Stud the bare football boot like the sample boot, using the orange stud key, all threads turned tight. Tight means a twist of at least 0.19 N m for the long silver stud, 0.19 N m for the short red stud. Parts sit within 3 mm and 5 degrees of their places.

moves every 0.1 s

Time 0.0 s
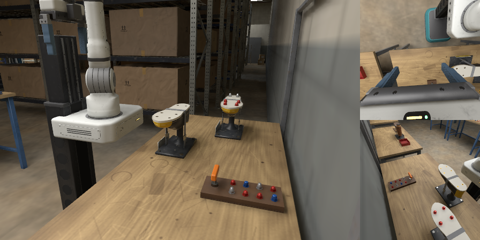C518 R423506420500600500531500595110e413437512

R500500500500500500460
R503502500500500500460
R509505499500499500460
R518510497
R527516495500498500460
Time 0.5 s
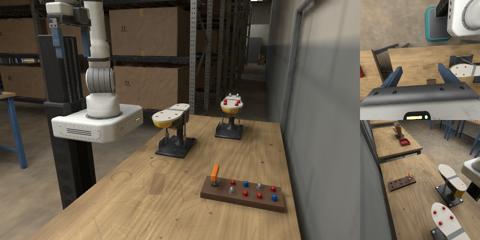C518 R428510419500600500530500595088e413437510

R537522494500496500460
R545526493500495500460
R549528492500495499460
R550529492500495499463
R551530492500494499500
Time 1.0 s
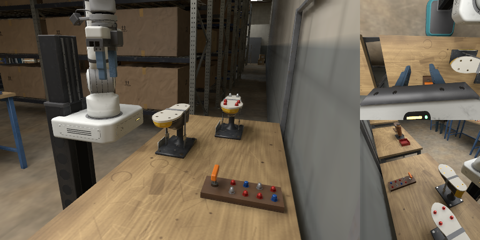C518 R453524415499600500521500598043e418438499

R551530492500494499500
R551530492500493499500
R551529492500492500500
R551529491499492500500
R551530491499493499500
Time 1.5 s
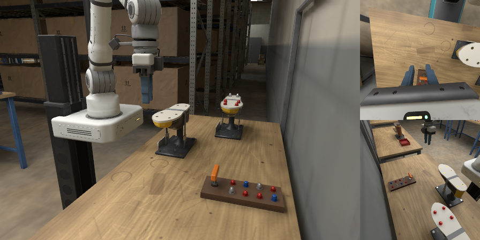C518 R480540411499600500508500600029e432443483

R551530492500492499500
R551529492500492499500
R551530491500492499500
R551530491500492499500
R551530491500493499500
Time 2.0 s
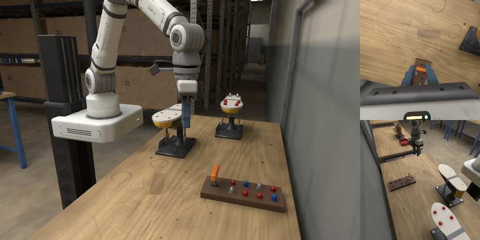C518 R507556407499600501493499600029e450454470

R551529492499493499500
R551529492499493499500
R551529491500494499500
R550530491500495500500
R549531491500495500500
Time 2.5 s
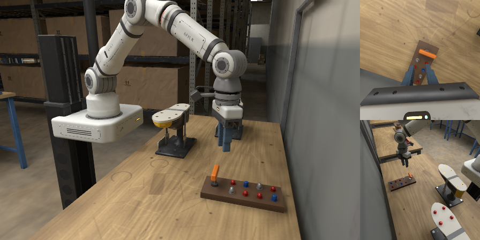C518 R534572403499600500482499598029e470473460

R544530493500495499500
R535528494500496499500
R523523495499498499500
R513518497499499499500
R505510499
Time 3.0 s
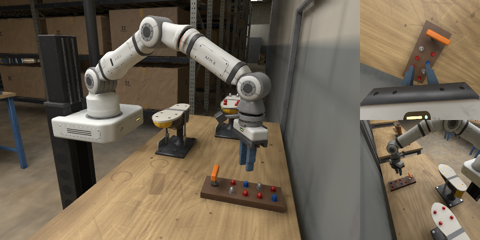C518 R548585401500600500477500597029e482491456

R501504500500499500500
hold
hold
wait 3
R499499499
hold
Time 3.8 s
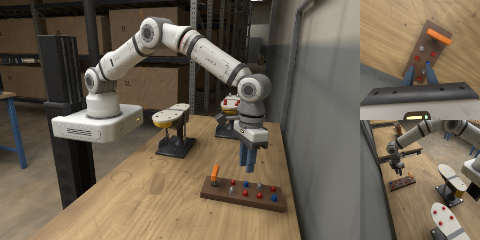C518 R548585400500600500476500597029e482491455

R500499500
hold
hold
R500505499
R500512498
